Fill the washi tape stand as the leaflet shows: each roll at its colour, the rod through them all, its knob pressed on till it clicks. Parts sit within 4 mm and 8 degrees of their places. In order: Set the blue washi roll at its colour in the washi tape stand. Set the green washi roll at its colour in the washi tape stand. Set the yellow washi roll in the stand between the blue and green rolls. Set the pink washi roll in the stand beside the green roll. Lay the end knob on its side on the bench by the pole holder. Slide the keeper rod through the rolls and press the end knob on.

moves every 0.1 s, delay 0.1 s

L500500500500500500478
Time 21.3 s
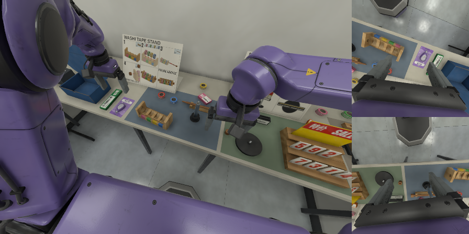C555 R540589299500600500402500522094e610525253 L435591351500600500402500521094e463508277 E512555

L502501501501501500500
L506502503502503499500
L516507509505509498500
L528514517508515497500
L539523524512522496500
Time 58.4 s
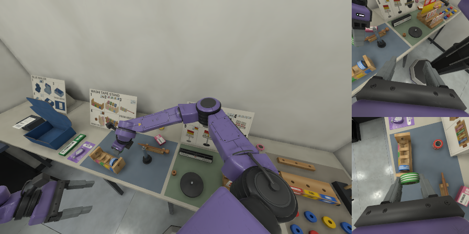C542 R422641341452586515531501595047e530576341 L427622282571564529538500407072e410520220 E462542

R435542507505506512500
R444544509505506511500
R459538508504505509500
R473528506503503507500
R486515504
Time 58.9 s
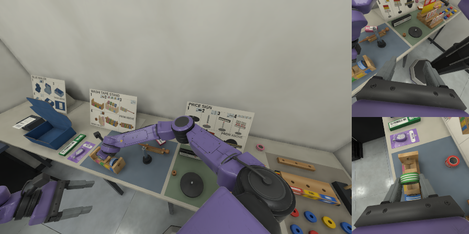C542 R395658344441577524539501592047e508591330 L427622282571564529538500407072e410520220 E462542

R494506502
hold
hold
hold
R499501501501501500500
R499502502
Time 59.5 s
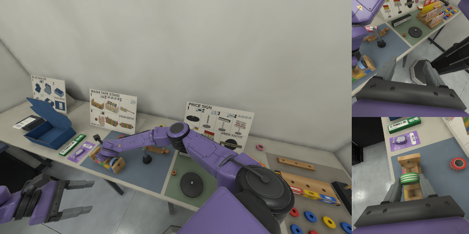C542 R392662345439575526540501592047e505595327 L427622282571564529538500407072e410520220 E462542

R498506503
R497509504501501500500
R497512503
R498513502
R499513501500501501500
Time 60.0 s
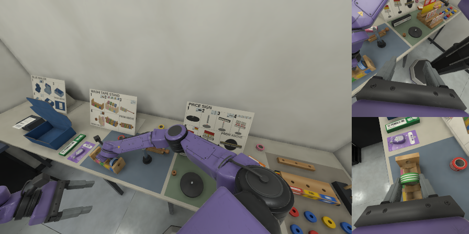C542 R391664346439574528541499591047e503596325 L427622282571564529538500407072e410520220 E462542

R500513501
R500511500
R500509500
hold
R498505501
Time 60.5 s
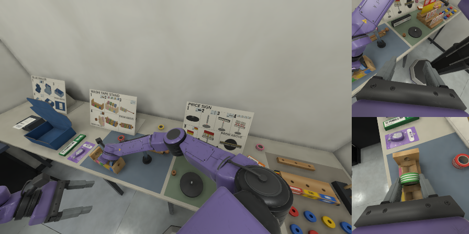C542 R390670347439574529542500591047e502599324 L427622282571564529538500407072e409520220 E462542

hold
hold
hold
hold
R500500500500500500520 L496499497
L491497493
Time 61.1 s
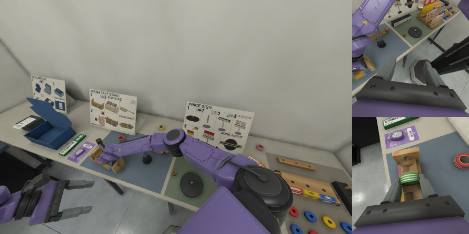C542 R390670347439574528542500591047e502600323 L427622282571564529538500407072e409520220 E462542

L478497483
R500499500 L466498474
R500497499 L461501470e489502486
R501492499 L464503472
R505483500 L476503481
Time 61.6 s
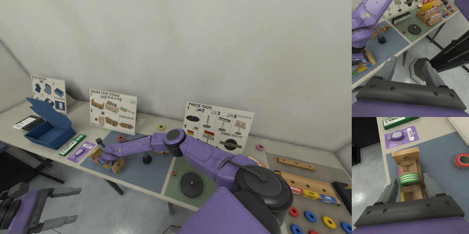C542 R390670347439574528542500591067e502600323 L417621275571564529538500408072e407520215 E462542

R512475504500502500505 L488502490
R523470515500505500500
R536471526500508500500
R548476539501512501500
R556483548501515501500
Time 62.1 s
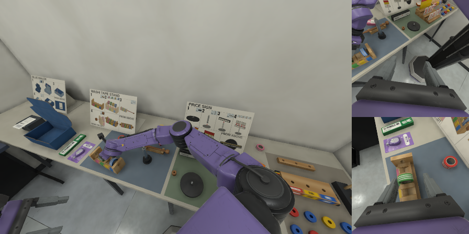C542 R397661350440574532546500589067e509594331 L411622270571564529538500407072e405521213 E462542

R561489553501516501500e551491523
R564493556500517501500e552496518
R564495556501517501500e550496514
R565497556501517501500
R565500556501517501500
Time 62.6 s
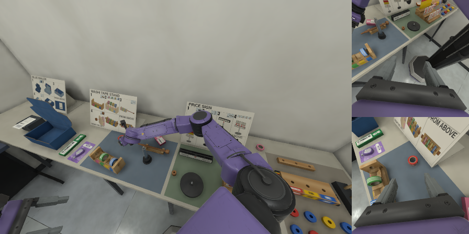C542 R422655372448572545565500576072e530590340 L411622270571564529538500407072e405521213 E462542

R564502556501517501500
R564505556501517501500
R564509555501517500500
R563515554501517500500
R560521551501517500500
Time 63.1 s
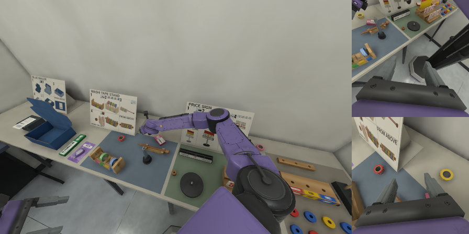C542 R449657396459571558582500558072e547588342 L411622270571564529538500407072e405521213 E462542

R552529545502516500500
R543533537502514500500
R528530524501510500500e499518496
R516522513501506500500
R506512505
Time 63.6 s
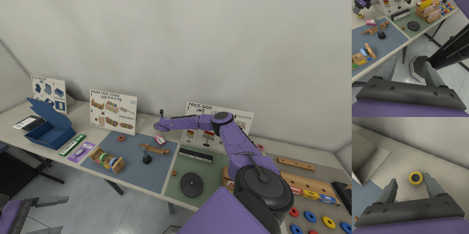C542 R470668414473570566592499538072e552593341 L411622270571564529538500407072e405521213 E462542

hold
R501501500500501500500
hold
hold
hold
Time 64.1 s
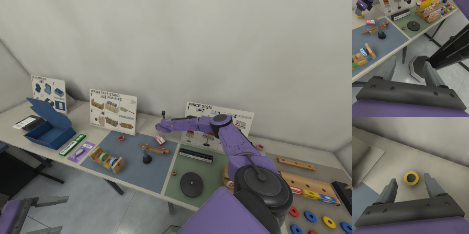C542 R472671415475569568593499536072e551595341 L411622270571564529538500407072e405521213 E462542

R499502501
R498505504
R497511508500500501500
R496516511500499501500
R497520511
R497520508
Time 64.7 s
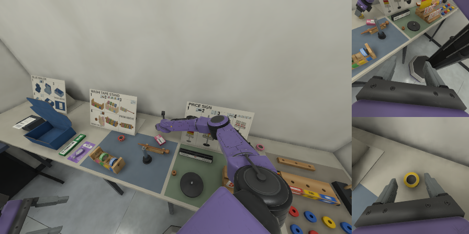C542 R471673417474569567593500536072e548597340 L411622270571564529538500407072e405521213 E462542

R499516505
R500511502
R500506500
hold
R500501500
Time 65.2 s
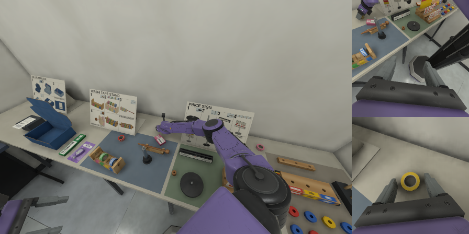C542 R471680420474569567593500536072e544601339 L411622270571564529538500407072e405521213 E462542

hold
hold
hold
R500500500500500500466
hold
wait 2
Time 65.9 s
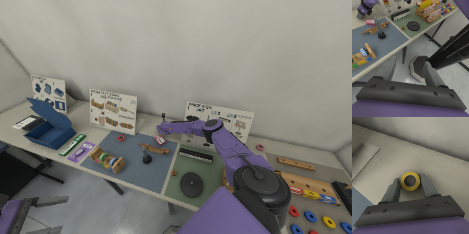C542 R471681420474569567593500536047e543601339 L411622270571564529538500407072e405521213 E462542

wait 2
R500498499499499500500
R501496497499497500500
R502490492497491498500
R503482485494484497500
R501474478492477495500
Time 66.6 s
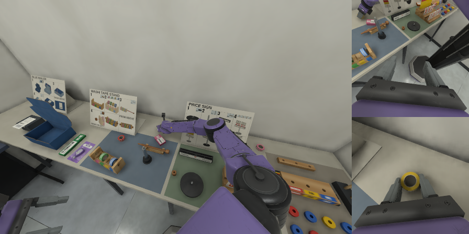C542 R471680419472570565592500540047e545600339 L411622270571564529538500407072e405521213 E462542

R499469473490472494500
R495465470490469492500
R491464470490467491500
R487464469490466490500
R484464469491466489500
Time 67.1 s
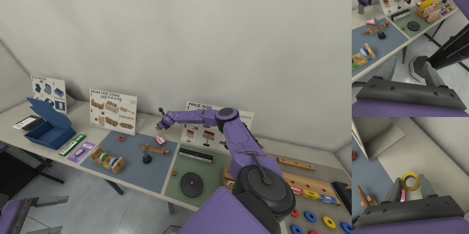C542 R470666407458582539566499575047e555587342 L411622270571564529538500407072e405521213 E462542

R482464468492466489500
R481464468493466488500
R481465468494466488500
R480466469496466487500
R479467469498467487500
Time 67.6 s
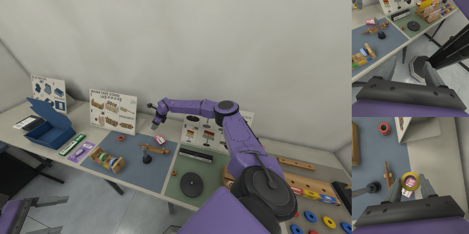C542 R462651394461591510523499597047e552579343 L411622270571564529538500407072e405521213 E462542

R478468469499467487500
R478468470500467486500
R477469470501467486500
R476470470503467487500
R475471469505467487500
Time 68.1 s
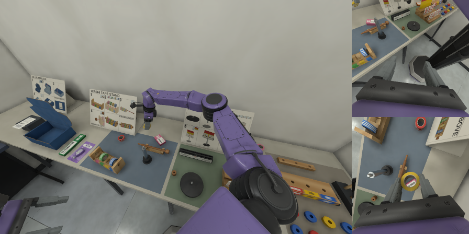C542 R453638381479598495475500597047e538570342 L411622270571564529538500407072e405521213 E462542

R474472470506467488500
R474473470507467488500
R473475470508467489500
R472477469509468490500
R470479469510468491500
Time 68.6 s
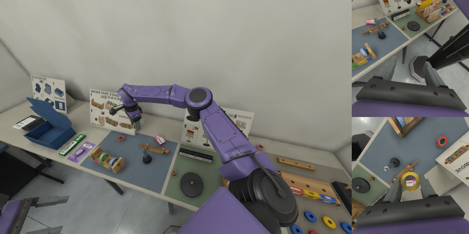C542 R442626369498600499432499573047e521562337 L411622270571564529538500407072e405521213 E462542

R469482470510468492500
R467485470511467493500
R466489470512468494500
R465494470512468496500
R464499471513468497500
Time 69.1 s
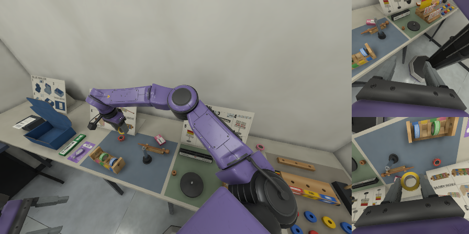C542 R428619356506598516406500533047e507555328 L411622270571564529538500407072e405521213 E462542

R464507473513467499500
R465514475513467500500
R467522479513467501500
R469529482513467502500
R472535487513467504500
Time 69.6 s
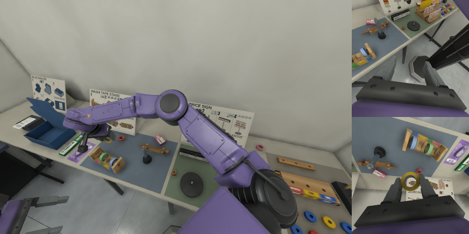C542 R415623346497594534400500490047e499555321 L411622270571564529538500407072e405521213 E462542

R476539491512468505500
R480542494511468506500
R483544497511467507500
R485545499510467509500
R487546500509467510500
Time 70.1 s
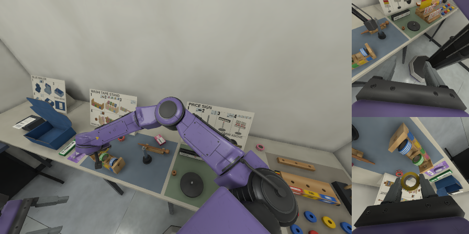C542 R404641342469585543419501441047e498562323 L411622270571564529538500407072e405521213 E462542

R489545501508468510500e517533518
R492544502507470510500
R495537503505475509500
R497527503504482507500
R499516502502489505500
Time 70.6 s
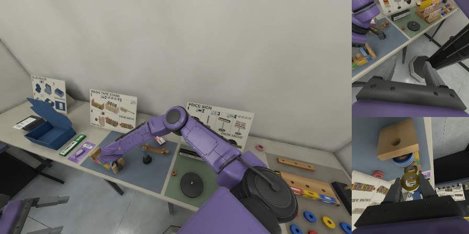C542 R399660342441574532452500412047e503576329 L411623270571564529538500407072e405521213 E462542

hold
R501503500500498501500
hold
hold
R500500501
hold
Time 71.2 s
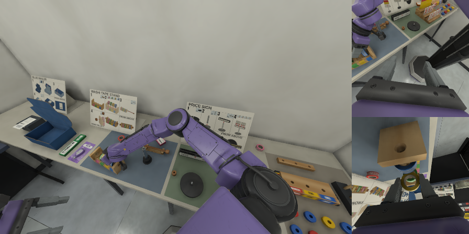C542 R399663342437572529458500409047e505580330 L411623270571564529538500407072e405521214 E462542

hold
R501501500
R501503500
R502507499
R502510499
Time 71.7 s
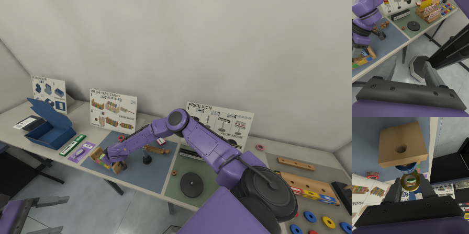C542 R399663343437572529458500409047e505580330 L411623270571564529538500407072e405521214 E462542

R502513499
R501514500
R501513500
R501512500
R500509500
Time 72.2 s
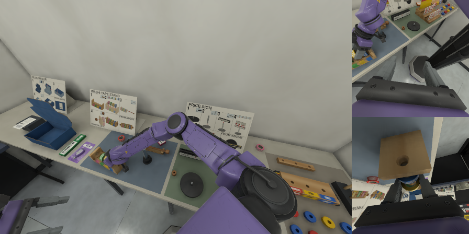C542 R400669342437572529458500409047e505583330 L411623270571564529538500407072e405521214 E462542

R500506500
hold
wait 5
R501500501
hold
hold
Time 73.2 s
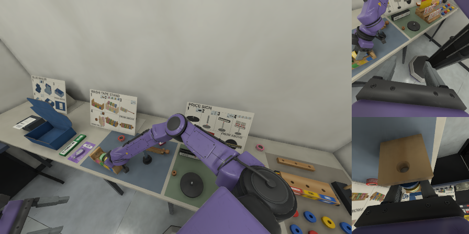C542 R400671342437572529458500409047e505585329 L411623270571564529538500407072e405521214 E462542

R501500500500500500520
hold
hold
hold
R500498500
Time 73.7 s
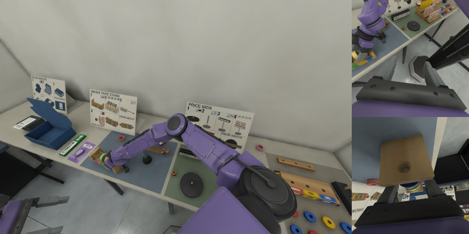C542 R400671342437572529458500409067e505585329 L411623270571564529538500407072e405521213 E462542

R501495500
R503488500
R507478500
R514466504500500500505e518475514
R524456512500502499500
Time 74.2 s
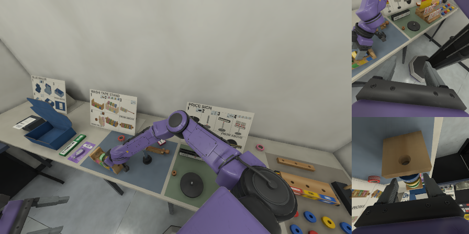C542 R401666342437572529458500409067e506582330 L411623270571564529538499407072e405521214 E462542

R536451519499506498500
R548450523498513496500
R559453523496520494500
R567457520495525493500e544457508
R573462516493529491500
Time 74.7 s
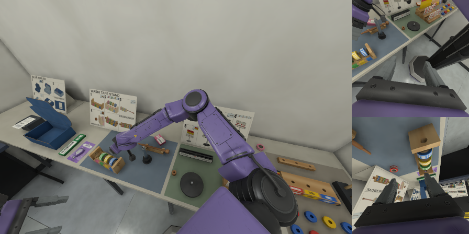C542 R419645350445575536444500417072e520564337 L411622270571564529538500407072e405521213 E462542

R577467512491531491500
R580471509489532490500
R582476506488532490500
R583479504486532491500
R584482502485532492500e556489495
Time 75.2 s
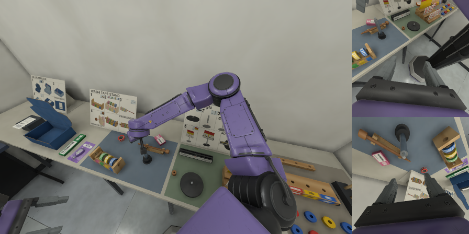C542 R452632355474586543414499449072e540549338 L411622270571564529538499407072e405521213 E462542

R585484500485532494500e560496493
R585487498485532495500e564503491
R585489498485532496500
R585491497486532497500
R585493496488532499500
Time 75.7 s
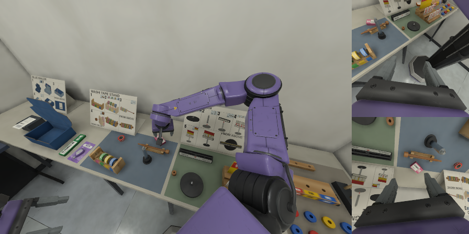C542 R488626355497595530400498493072e567548334 L411622270571564529538499407072e405521213 E462542

R584495495490532500500
R583497494493532500500e571573467
R582498494495531500500e561597461
R581501493497531499500e546603453
R583503494498532498500e535582445
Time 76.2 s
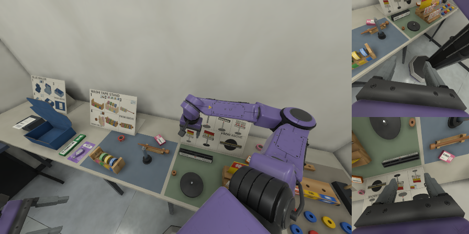C542 R523623354505598518407498538072e598572322 L411622270571564529538500407072e405521213 E462542

R584504494501531497500e528558439
R585505494503529495500e526533436
R586506495505523493500e525515433
R587508495506516491500
R587510497507510489500e517501430
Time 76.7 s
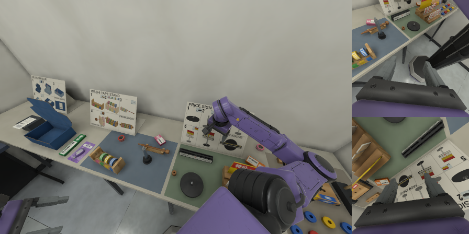C542 R558626351514598517429498571072e611598296 L411622270571564529538500407072e405521213 E462542

R586511498509505488500e510501430
R585513498509502487500e505498431
R585515499510501487500e502491432
R580517500510501487500e501480441
R571518501509500488500e505449455
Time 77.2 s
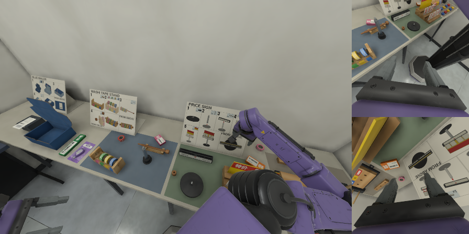C542 R593631351530591527434500575072e615599266 L411622270571564529538500407072e405521213 E462542

R563518503508500490500e508418472
R561521505508500491500e505412488
R565526508509500491500e501439496
R568534512509500491500e500470507
R568541515509500491500e502486519
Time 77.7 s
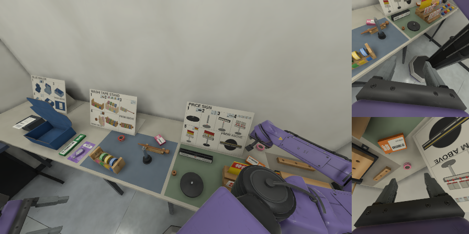C542 R621640353543582538434500575072e618573254 L411622270571564529538500407072e405521213 E462542

R560548521507500492500e505504530
R550554526506499493500
R536555530504499495500
R525551531503499496500
R514539525502500497500
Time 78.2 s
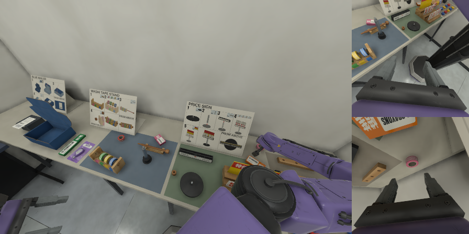C542 R642659362550574544434500575072e619575266 L411621270571564529538500407072e405521213 E462542

R507525517
R503512508
R501504503
hold
hold
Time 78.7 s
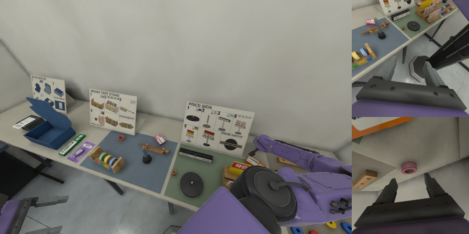C542 R646670369552572545434500575072e619582275 L411622270571564529538500407072e405521213 E462542

hold
hold
hold
R500500499
hold
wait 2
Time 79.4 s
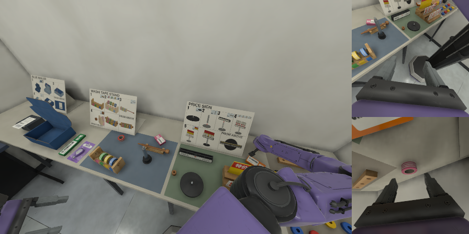C542 R646670369552572545434500575072e619582275 L411622270571564529538500407072e405521213 E462542

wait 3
R501501501
R503504502
R506511505
R508517507
R508520507501499500500e497514511
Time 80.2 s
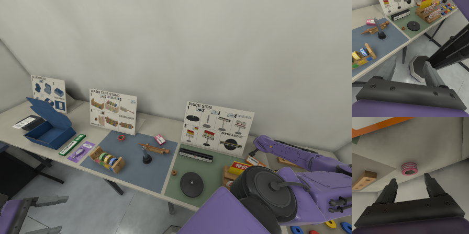C542 R647672369552572545434500575072e619582277 L411622270571564529538500407072e405521213 E462542

R507520506e497513509
R504516503e497512505
R502513501500500500500
R500507500
R499504500500500500466
